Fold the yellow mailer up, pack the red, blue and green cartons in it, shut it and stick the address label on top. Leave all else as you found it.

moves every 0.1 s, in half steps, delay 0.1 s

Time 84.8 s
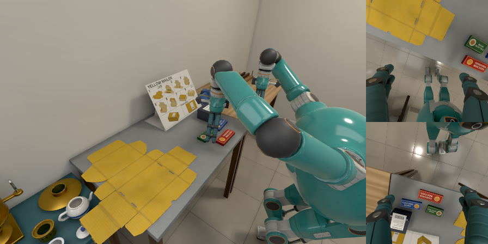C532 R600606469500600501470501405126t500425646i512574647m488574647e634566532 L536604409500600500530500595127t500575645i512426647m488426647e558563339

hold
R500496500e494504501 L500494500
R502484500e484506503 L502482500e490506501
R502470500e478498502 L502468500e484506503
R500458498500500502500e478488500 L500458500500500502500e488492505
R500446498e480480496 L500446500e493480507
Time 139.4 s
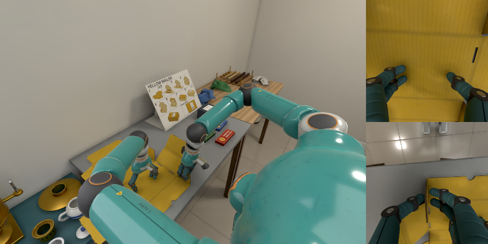C532 R510653393489599509437500422008t500487646i512512647m488513647e572579434 L463663388499600501436500423081t500548645i512450646m488452646e461585316

Rt500505500i500495500m500495500
Rt500506500i500494500m500495500
Rt500505500i500495500m500494500
Rt500502499i500498499m500499499
Rt500505497i500495497m500497498
Rt500509495i500493496m500495497
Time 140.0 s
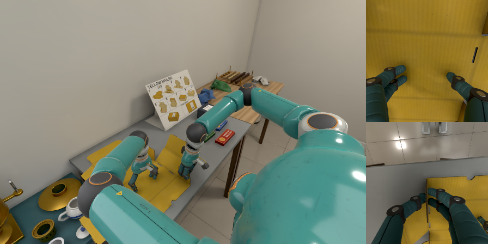C532 R510653393489599509437500422000t500491646i512508647m488508646e572579434 L463663388499600501436500423081t500548645i512450646m488452646e461585316

Rt500510495i500492496m500493497
R496500504
R485488513498500496500i500492497
R472476524495500494500
R459474535493500493500
R450478542493500491500
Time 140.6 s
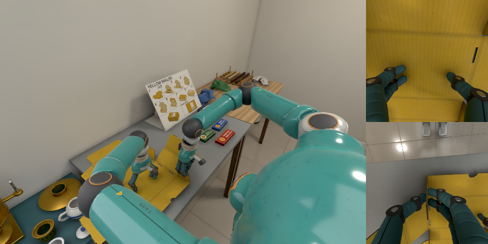C532 R505649396493600505437500422000t500492645i512508646m488508646e570577434 L462663388499600501437500423081t500548645i512450646m488452646e461585316

R446488546495500492500
R444502547495500492500e465498485
R446518548493500491500
R450530544493500491500
R461536537495500492500
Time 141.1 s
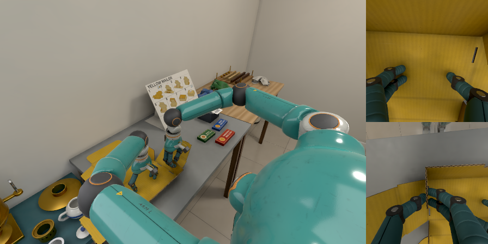C532 R492649407502600498437500422000t500492645i512508647m488508646e561578429 L462663388499600501437500423081t500548645i512450646m488452646e461585316

R469538529497500494500t500507497i500494498m500495498
R480528518t500502499i500498499m500498499
R491514509500500500500t500499500i500501500m500501500
Rt500498500i500502500m500502500
R498506504t500497500i500503500m500503500
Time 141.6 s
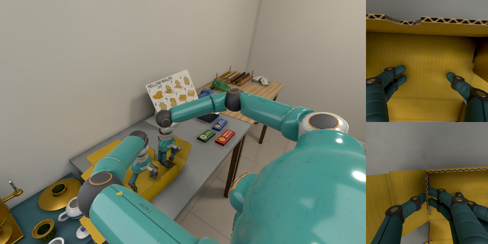C532 R488654410505600496437500423002t500491645i512510647m488509647e557582427 L462663388499600501437500423081t500548645i512450646m488452646e461585316

Rt500496500i500504500m500505500
Rt500494500i500505500m500505500
hold
hold
hold
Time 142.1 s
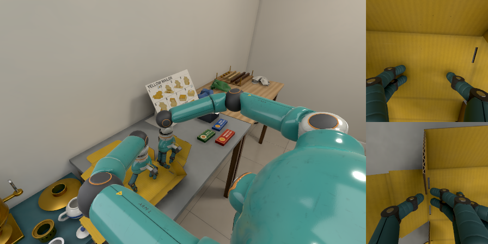C532 R488654410505600496437500423013t500484645i512515647m488514646e557582427 L462663388499600501437500423081t500548645i512450646m488452646e461585316

R498498502t500498500i500501500m500502500
R498478502502500502500
R498454502505500506500t500497500i500503500m500503500
R494430505511500511500
R485422511513500515500m500502500
R459446531513500515500e498464500
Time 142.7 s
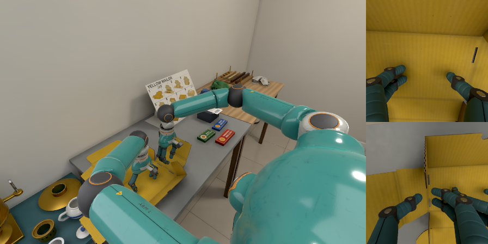C532 R488642411498600502437500422019t500481645i512517647m488517647e561574429 L462663388499600501437500423081t500548645i512450646m488452646e461585316

R437478553513500515500e477484488
R424496562511500513500e467502481
R424502564511500513500t500499500i500501500m500501500e462508477
R426512562511500513500e460514473
R431518560511500513500
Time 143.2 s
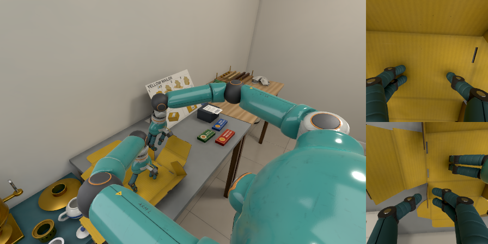C532 R470637425485598512437500423021t500481645i512518647m488518647e552574424 L462663388499600501437500423081t500548645i512450646m488452646e461585316

R450536544507500509500
R474550526
R489536513
R496516506502500500500
hold
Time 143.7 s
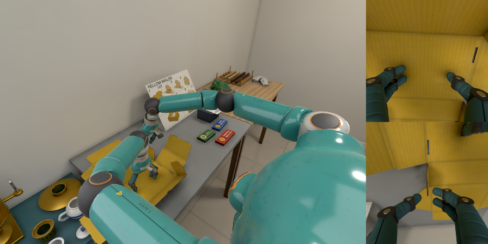C532 R461644433480597516436500423022t500480645i512519647m488519647e547579419 L462663388499600501437500423081t500548645i512450646m488452646e461585316

hold
hold
hold
R496520502t500501500i500498500m500499500
R496536502t500505499i500495499m500496499
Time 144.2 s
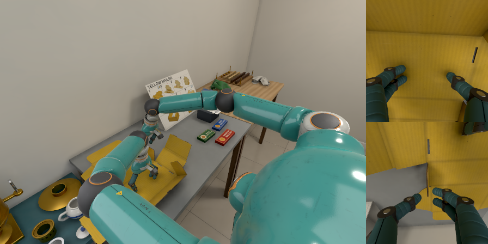C532 R461645433480597517437500423021t500480645i512519647m488519647e546580419 L462663388499600501437500423081t500548645i512450646m488452646e461585316

R496542500t500501500i500498500m500499500
R496538500500498500500t500504499i500496499m500496499
R496526502t500500501i500499500m500499500
Rt500504499i500496499m500497499
Rt500499501i500501501m500500501
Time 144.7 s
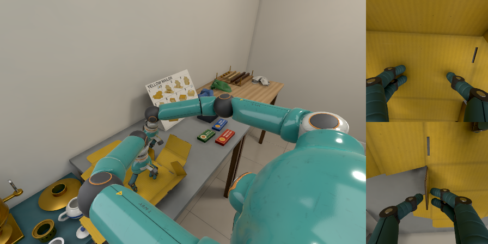C532 R461653433480596517437500422013t500485645i512514646m488515646e546584418 L462663388499600501437500423081t500548645i512450646m488452646e461585316

Rt500503501i500497501m500497501
Rt500503501i500496501m500497501
Rt500505500i500494500m500495500
Rt500506500i500493500m500494500
Rt500505500i500493500m500494500
Rt500505500i500495499m500494500
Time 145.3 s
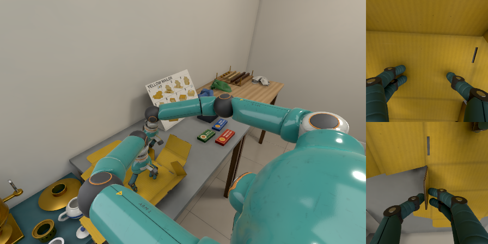C532 R461653433480597517437500422002t500490646i512508648m488510647e546584418 L462663388499600501437500423081t500548645i512450646m488452646e461585316

Rt500502499i500497498m500499499
Rt500506497i500494497m500497498
Rt500509495i500491496m500495497
Rt500510495i500490496m500493497
R498500500
R509490491502500502500
